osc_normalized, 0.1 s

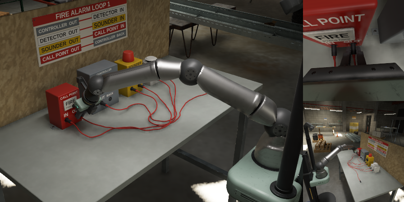R 762 364 50, 58 0 -82, 0 -100 0, 14. Camera -379 1215 857, 58 -67 -47, -75 -66 0

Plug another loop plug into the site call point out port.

[0.001, -0.001, 0.000, 0.000, 0.000, 0.000, 0.42]
